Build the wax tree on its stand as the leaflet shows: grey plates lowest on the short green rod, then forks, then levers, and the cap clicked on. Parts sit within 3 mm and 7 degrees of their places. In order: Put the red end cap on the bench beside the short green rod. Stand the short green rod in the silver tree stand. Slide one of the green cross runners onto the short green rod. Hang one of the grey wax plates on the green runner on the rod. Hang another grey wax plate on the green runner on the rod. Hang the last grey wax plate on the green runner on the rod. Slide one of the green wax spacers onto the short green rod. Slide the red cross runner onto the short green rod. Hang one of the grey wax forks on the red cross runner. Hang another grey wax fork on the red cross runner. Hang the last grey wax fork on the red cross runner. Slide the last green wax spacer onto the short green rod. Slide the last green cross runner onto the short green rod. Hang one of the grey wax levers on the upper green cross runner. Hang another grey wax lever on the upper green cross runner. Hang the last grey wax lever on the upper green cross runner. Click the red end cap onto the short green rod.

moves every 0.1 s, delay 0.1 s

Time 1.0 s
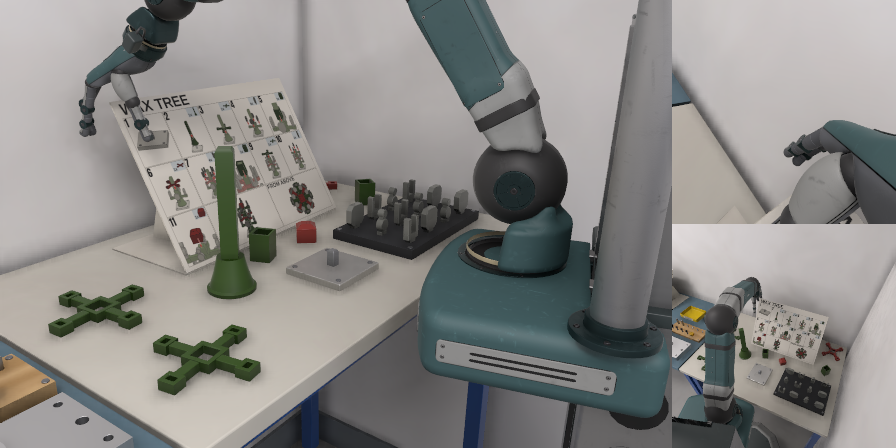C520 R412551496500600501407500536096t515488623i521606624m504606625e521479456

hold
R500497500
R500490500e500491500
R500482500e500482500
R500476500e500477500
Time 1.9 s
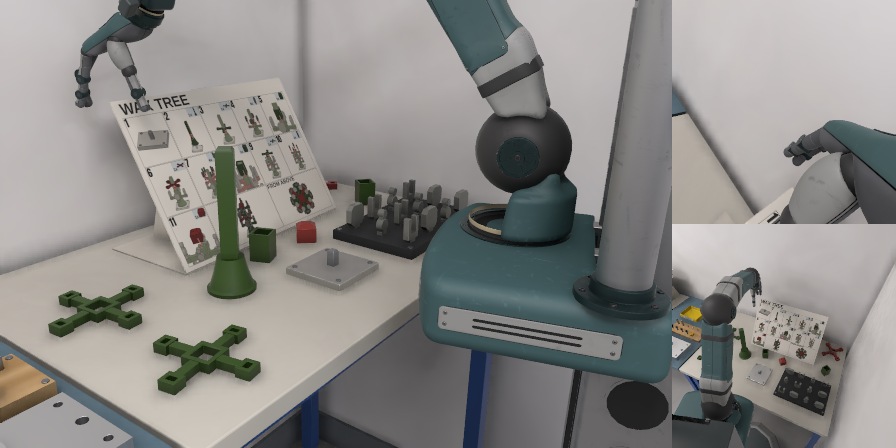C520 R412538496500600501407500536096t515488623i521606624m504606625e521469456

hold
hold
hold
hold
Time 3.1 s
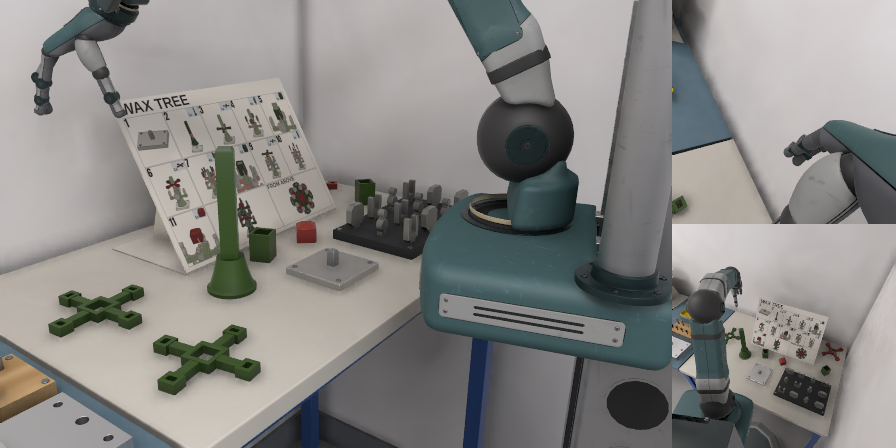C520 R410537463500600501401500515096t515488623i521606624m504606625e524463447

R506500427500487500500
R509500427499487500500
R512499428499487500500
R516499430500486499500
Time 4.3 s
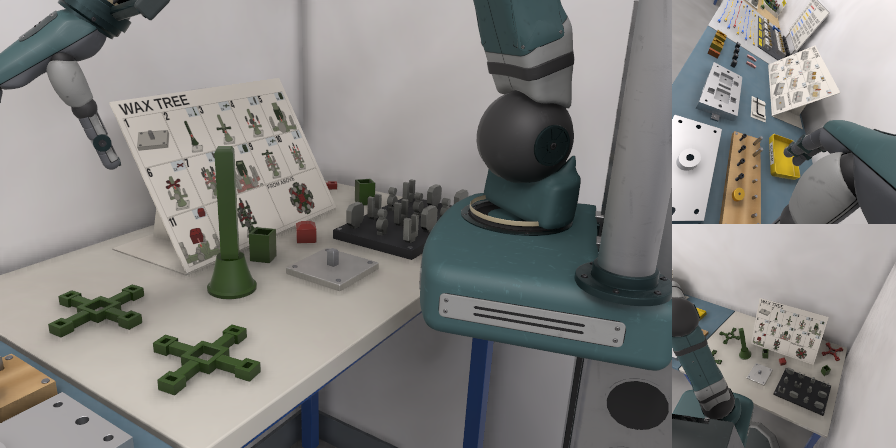C520 R433537389500600501408500462096t515488623i521606624m504606625e538458433

R507500488
hold
R501499498
R500500499500500500500
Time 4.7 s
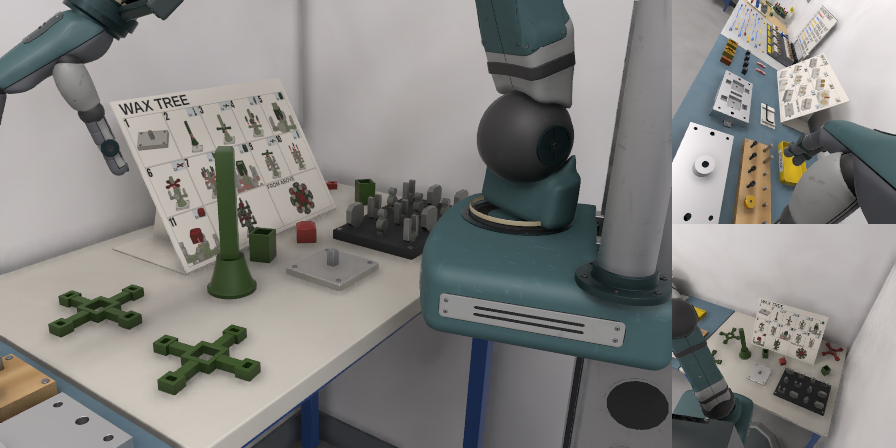C520 R435537386500600501408500460096t515488623i521606624m504606625e538458433

B499500500
R500500500 B491500500
B477500500
B461500500
B450500500
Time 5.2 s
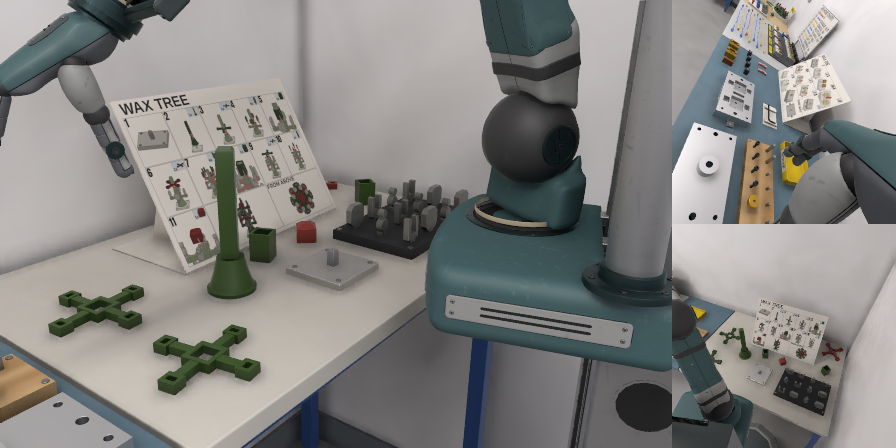C520 R440537384500600501408500460096t515488623i521606624m504606625e546458430

B444500500
B443500500
B449500500
B460500500
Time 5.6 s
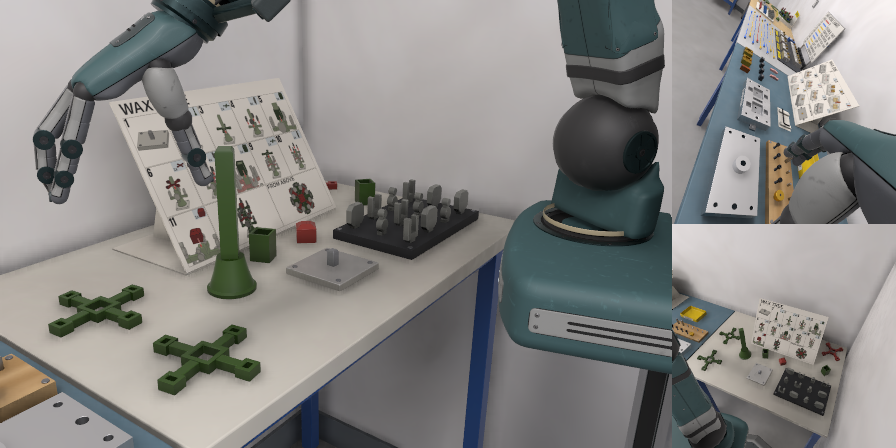C520 R459537376500600501408500460096t515488623i521606624m504606625e562458424

B475500500
B490500499
B499500494
B502500486
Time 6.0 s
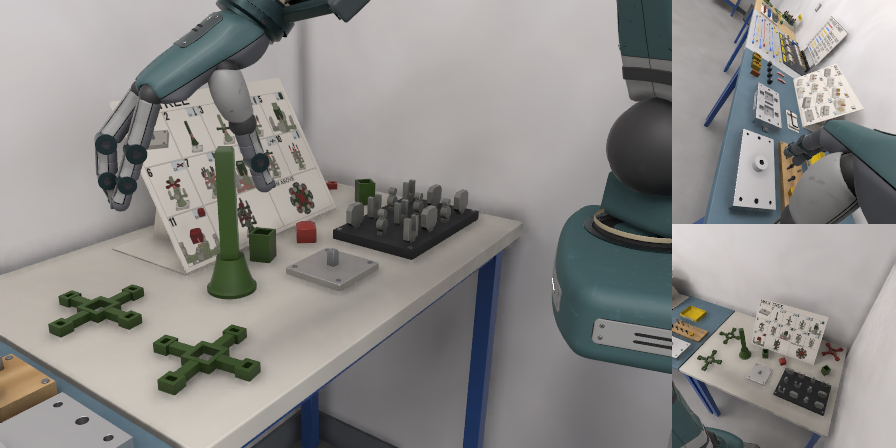C520 R471537372500600501408500461096t515488623i521606624m504606625e573458420

B501500477
R501499500 B500500469
B500500462
R500500501 B500500454
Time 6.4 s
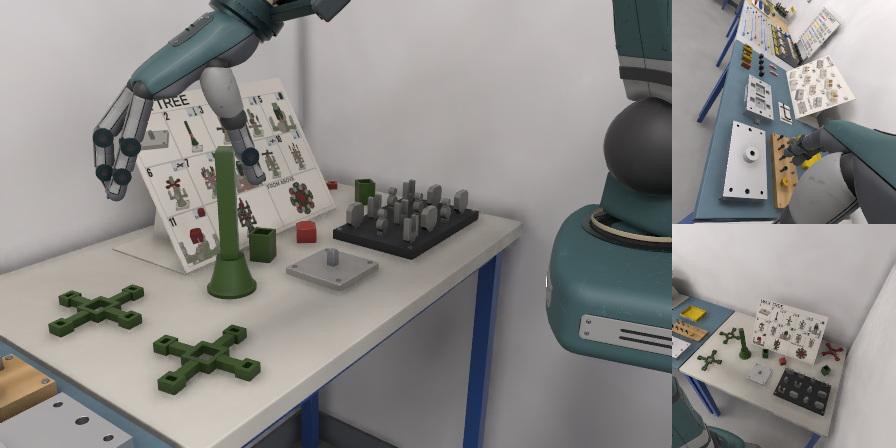C520 R467537382500600501406500467096t515488623i521606624m504606625e573458422

B500500447
B500500440
B500500435
R500500501 B500500430
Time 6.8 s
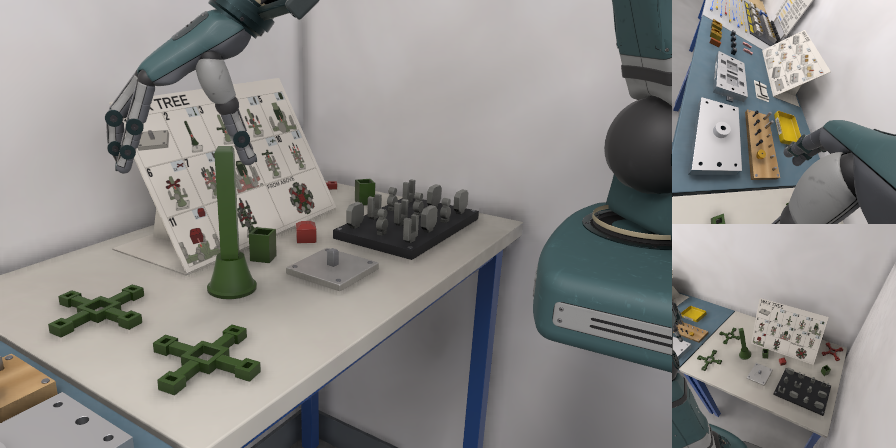C520 R462537405500600501402500482096t515488623i521606624m504606625e573458428

B500500424
B500500420
B500500418
B500500416
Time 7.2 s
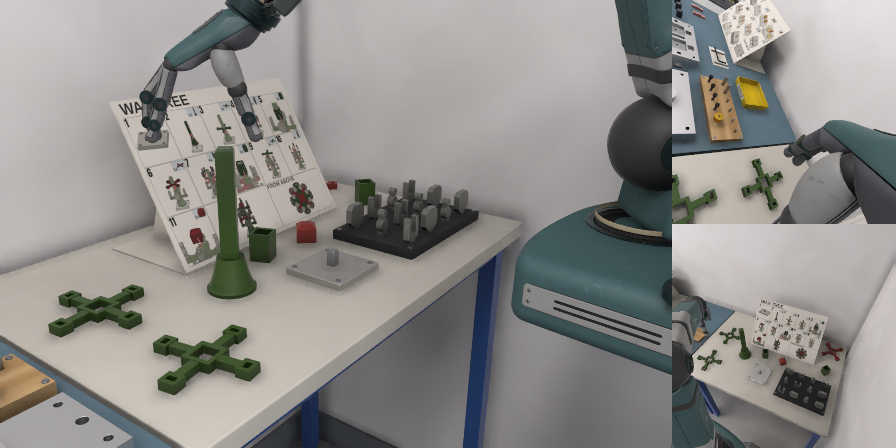C520 R462537433500600501400500502096t515488623i521606624m504606625e575458434

B500500414
B500500412
B500500412
B500500413
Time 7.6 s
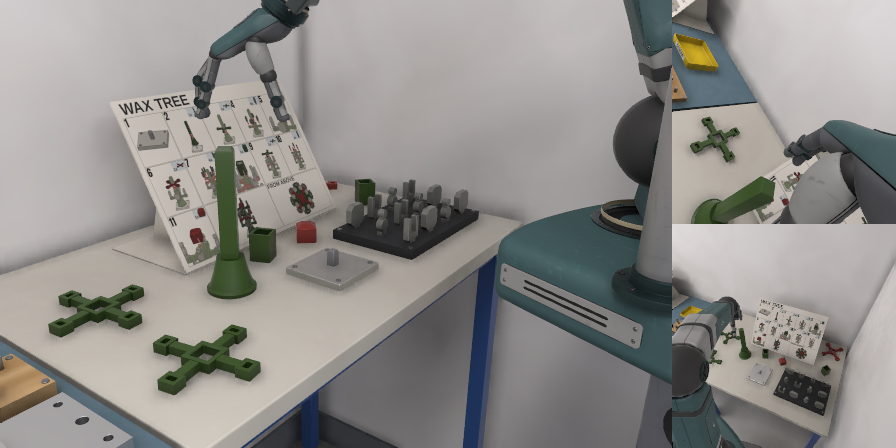C520 R470537473500600501404500529096t515488623i521606624m504606625e580458443

B500500416
B500500418
B500500421
B500500425
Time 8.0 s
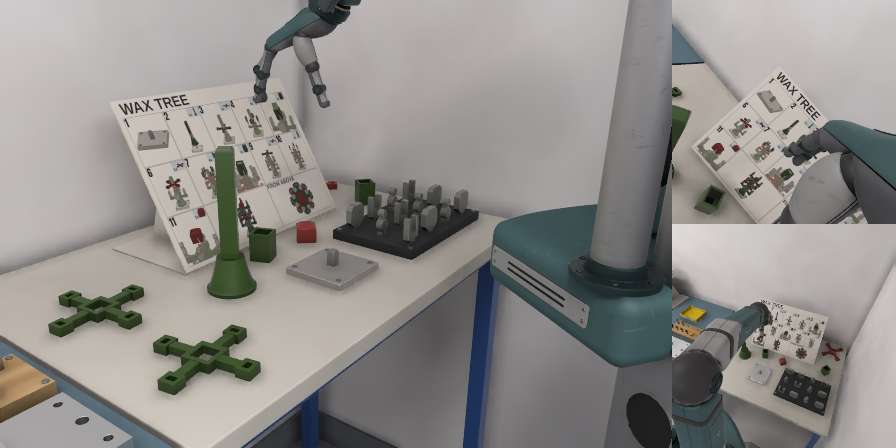C520 R487537504501600501414500551096t515488623i521606624m504606625e586458449

B500500431
B500500436
B500500442
B500500448
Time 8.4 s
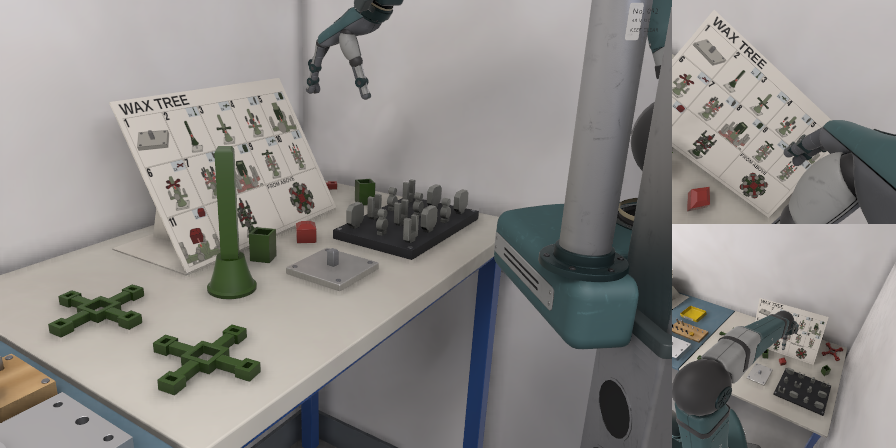C520 R503537524501600501425500566096t515488623i521606624m504606625e590458452

R500500500 B500500455
B500500463
B500500471
B500500480
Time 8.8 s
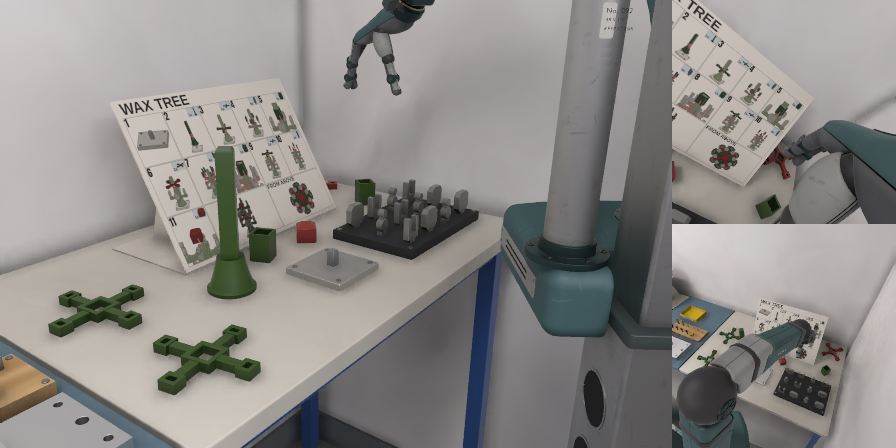C520 R519537538501600500435500576096t515488623i521606624m504606625e594458454

R500500500 B500500488
R499500499
hold
hold
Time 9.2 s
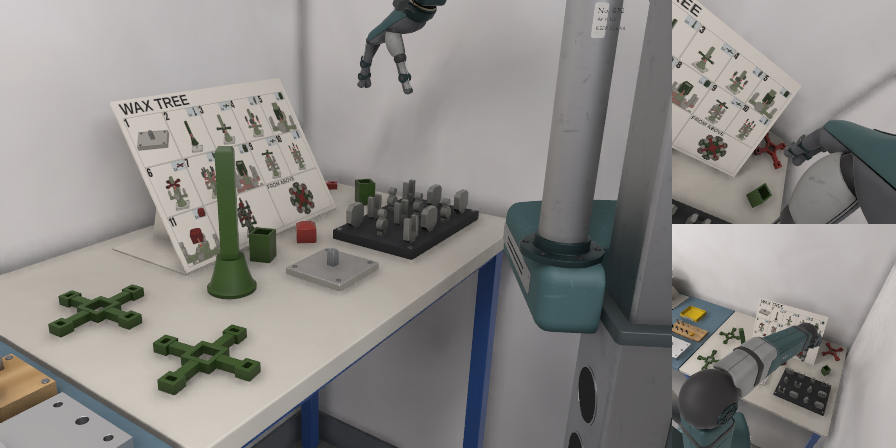C520 R522537541501600500437500578096t515488623i521606624m504606625e595458454

hold
R494514498502496499500t500508501i500493501m500492500
R485529495504490497500t500511501i500488501m500488500
R471543489508481495500t500513501i500486501m500488500
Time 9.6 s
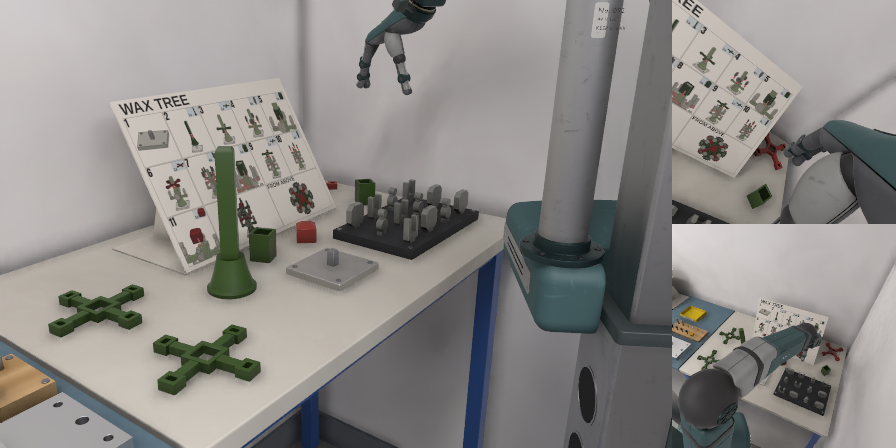C520 R521539540501600501436500577096t515490624i521604625m504605625e594458455

R459550483512474493500t500512500i500489500m500488500
R450554476515468492500t500512500i500489500m500488500
R445555471517465491500t500512500i500489500m500488500
R446556467519465492500t500505500i500498500m500499500
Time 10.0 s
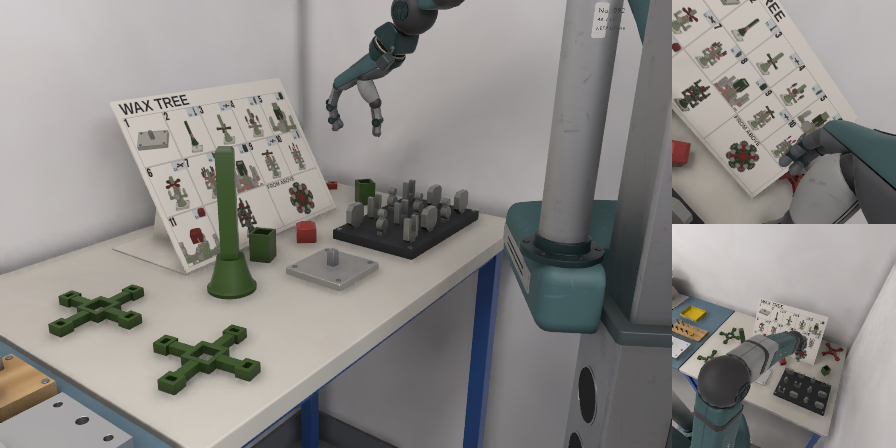C520 R504561534508597522410497544063t515508624i521585626m504586625e580464463

R450556467518467493500t501518498i500490499m500495499
R461552472514475495500t500503500i500497500m500498500
R472546479510482497500t501516498i500487498m500491499
R485533487506490499500t499494500i500502500m500498500
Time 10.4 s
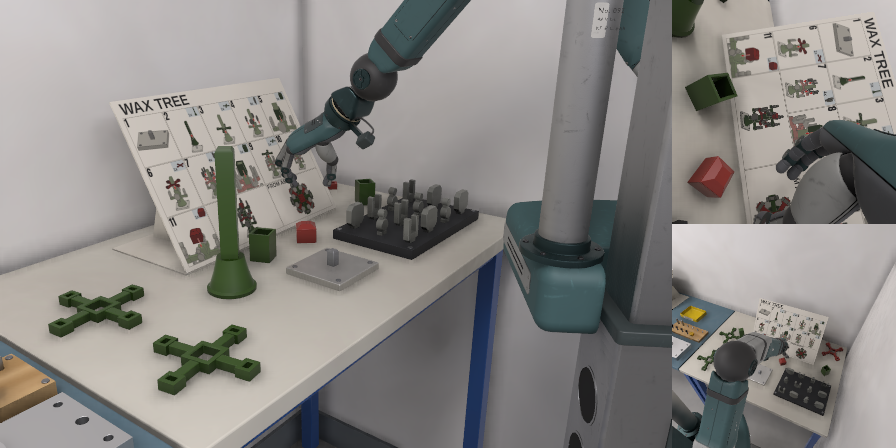C520 R487581524504590544400501507044t516520624i521577625m504581625e567471466

R494520493
R498509496t499491501
R499503498
hold
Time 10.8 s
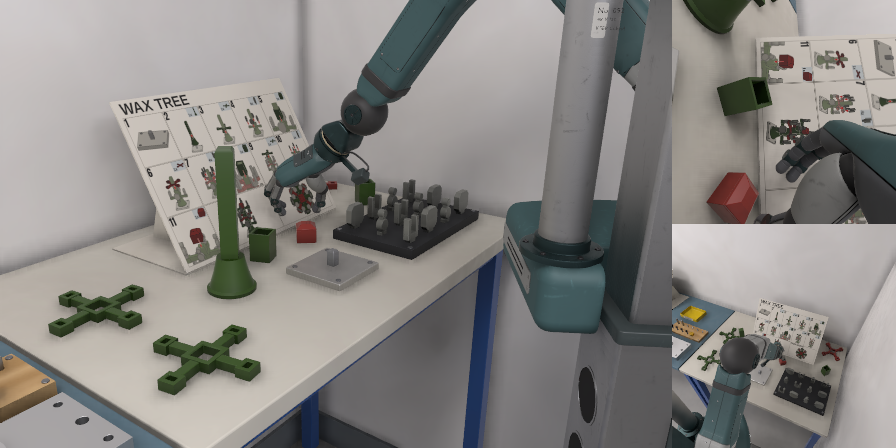C520 R483590521501587549400502498048t515516624i521579625m504579625e561476468

hold
R505501498
R509503497
R508508497
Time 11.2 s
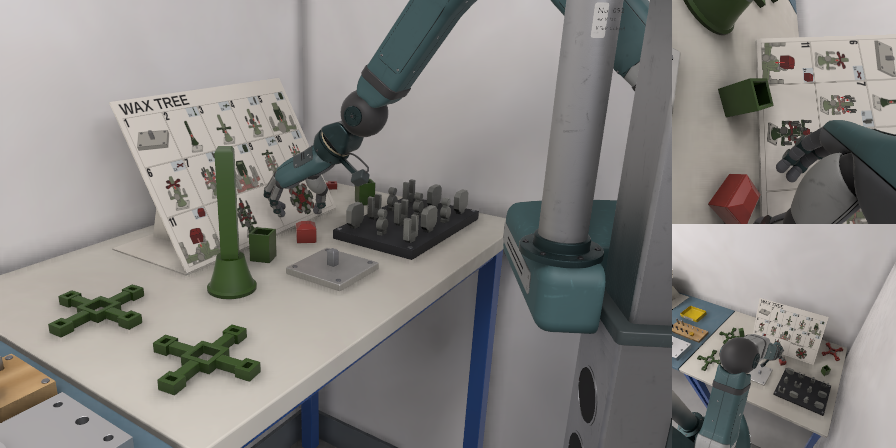C520 R484591521501587549400502499050t515514624i521579625m504579625e561476468

R504514499
R501518500
R501517500
R501513500
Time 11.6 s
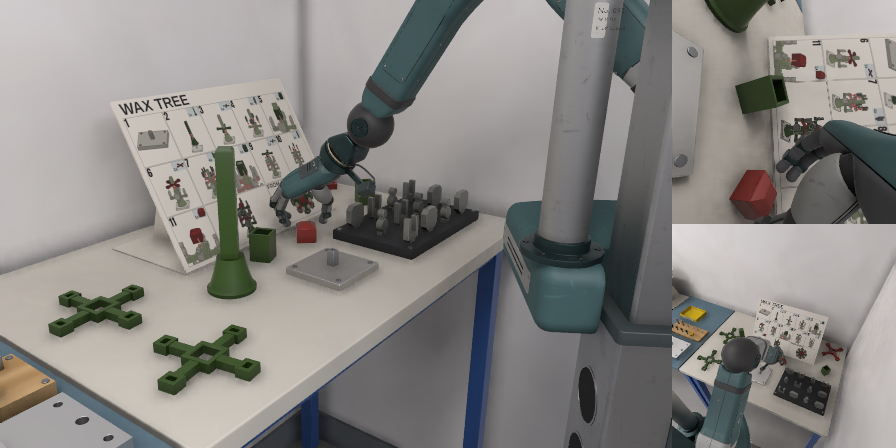C520 R486597520501587549400502499050t515514624i521579625m504579625e559479469

R500510500
R500507500
R500505500
hold
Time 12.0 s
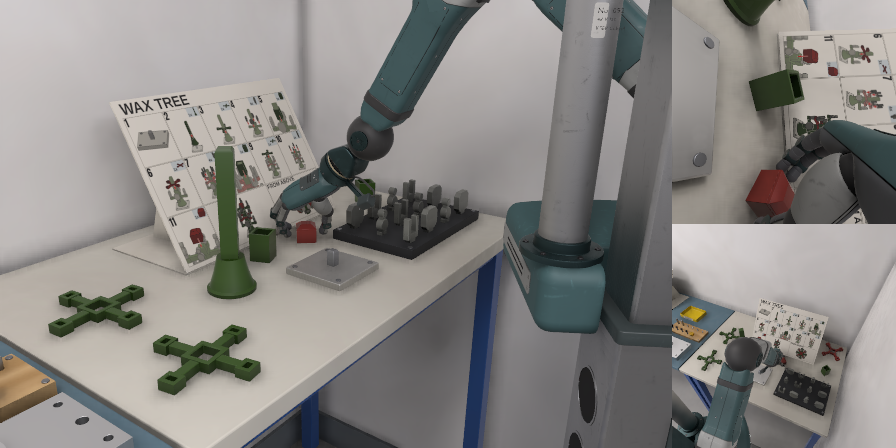C520 R486601520501587549400502499050t515514624i521579625m504579625e557481471

R500500500
Rt500507500i500495500m500496500
hold
Ri500495500m500496500
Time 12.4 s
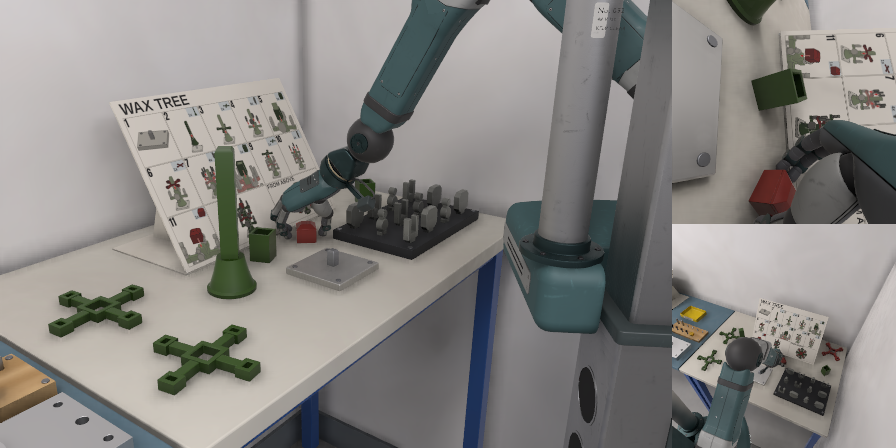C520 R486601520501587549400502499042t515519624i521576625m504576625e557481471

Rt500505500i500495500m500496500
Rt500504500i500495500m500496500
Rt500504500i500496500m500496500
Rt500499500i500501500m500496500
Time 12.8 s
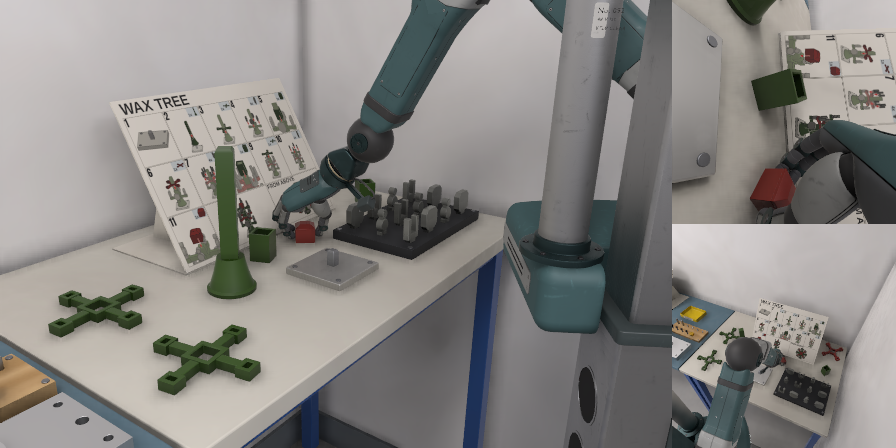C520 R486601520501587549400502499034t515522625i521571625m504572625e557481471

Rt500502499i500499500m500501500
Rt501507499i500496500m500500499
Rt501511498i500493499m500499500
Rt501511498m500497499
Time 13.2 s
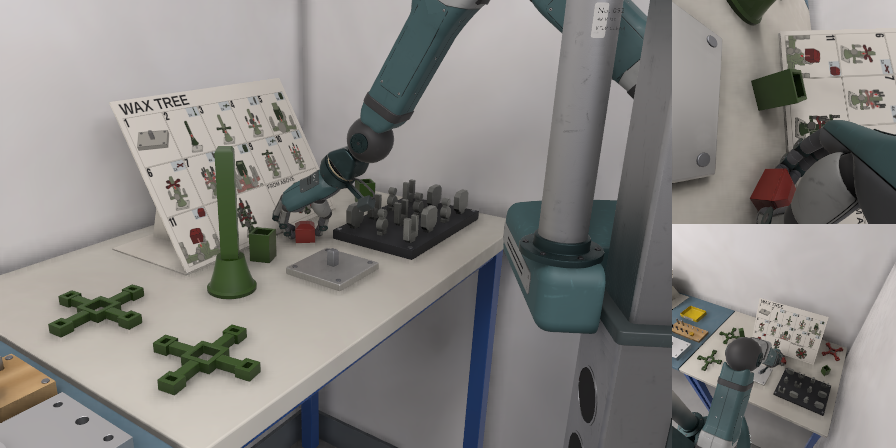C520 R486601520501587549400502499033t515523624i521571626m504573625e557481471

Ri500492498m500496499
Rt501510498m500496499
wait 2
R500497500
R500493500
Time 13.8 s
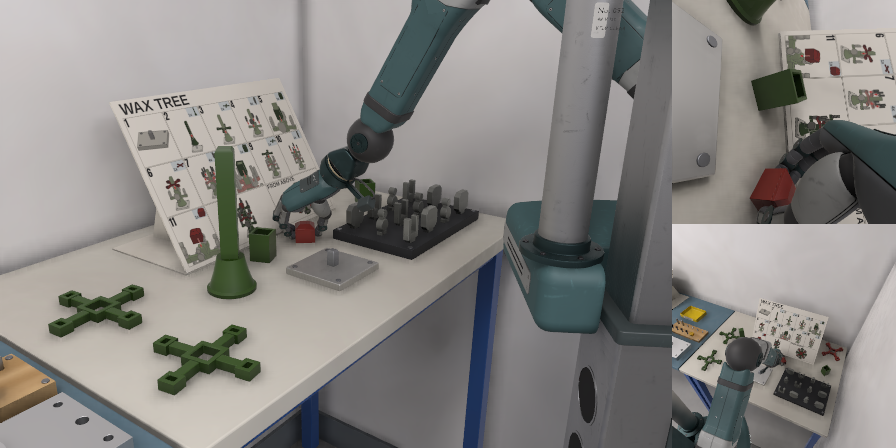C520 R486601520501587549400502499032t515524624i522570625m504572625e557481470

R501485499
R501478496
R503472483500498500500
R505470466500495500500
